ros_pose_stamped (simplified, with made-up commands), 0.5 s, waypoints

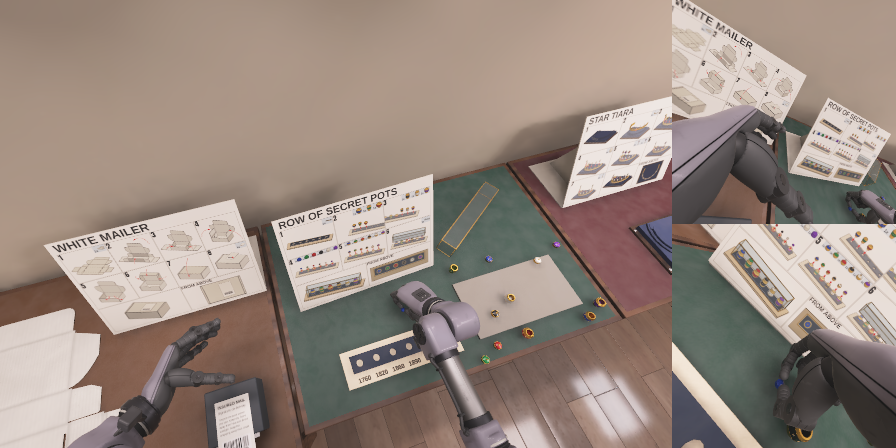R 381 -268 10, 0 0 -100, 97 26 0, 0, tips 15 34 108, 22 55 109, 5 44 66, -12 40 58, -27 38 54. L 369 170 237, 9 -90 -43, -95 -20 22, 96, tips 15 12 123, 26 -105 124, 5 -106 125, -16 -106 122, -40 -102 103. Base. Head -17 60. Camera 223 -20 877, 47 -15 -87, -30 -96 0
right_pose: {position: {x: 0.3813, y: -0.2678, z: 0.0102}, orientation: {x: -0.610, y: -0.792, z: 0.001, w: 0.001}}
right_gripper: {position: 0.0001}
right_thumb: {thumb_x: 0.0153, thumb_y: 0.0340, thumb_z: 0.1082}
right_index: {index_x: 0.0215, index_y: 0.0545, index_z: 0.1093}
right_middle: {middle_x: 0.0050, middle_y: 0.0436, middle_z: 0.0663}
right_ring: {ring_x: -0.0115, ring_y: 0.0405, ring_z: 0.0583}
right_little: {little_x: -0.0272, little_y: 0.0380, little_z: 0.0538}
left_pose: {position: {x: 0.3686, y: 0.1704, z: 0.2366}, orientation: {x: 0.692, y: -0.487, z: 0.346, w: 0.405}}
left_gripper: {position: 0.0960}
left_thumb: {thumb_x: 0.0151, thumb_y: 0.0120, thumb_z: 0.1231}
left_index: {index_x: 0.0259, index_y: -0.1054, index_z: 0.1244}
left_middle: {middle_x: 0.0050, middle_y: -0.1062, middle_z: 0.1253}
left_ring: {ring_x: -0.0161, ring_y: -0.1063, ring_z: 0.1217}
left_little: {little_x: -0.0397, little_y: -0.1020, little_z: 0.1032}
base: {forward: 0.0000, left: 0.0000, turn_left: 0.000}
head: {pan: -0.300, tilt: 1.050}

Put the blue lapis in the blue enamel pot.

right_pose: {position: {x: 0.3500, y: -0.3530, z: 0.0339}, orientation: {x: -0.718, y: -0.696, z: 0.001, w: 0.001}}
right_gripper: {position: 0.0003}
right_thumb: {thumb_x: 0.0166, thumb_y: 0.0409, thumb_z: 0.1051}
right_index: {index_x: 0.0215, index_y: 0.0486, index_z: 0.1060}
right_middle: {middle_x: 0.0050, middle_y: 0.0447, middle_z: 0.0627}
right_ring: {ring_x: -0.0116, ring_y: 0.0424, ring_z: 0.0556}
right_little: {little_x: -0.0275, little_y: 0.0399, little_z: 0.0510}
left_pose: {position: {x: 0.3686, y: 0.1702, z: 0.2375}, orientation: {x: 0.693, y: -0.487, z: 0.345, w: 0.404}}
left_thumb: {thumb_x: 0.0150, thumb_y: 0.0119, thumb_z: 0.1231}
base: {forward: -0.0003, left: -0.0005, turn_left: 0.000}
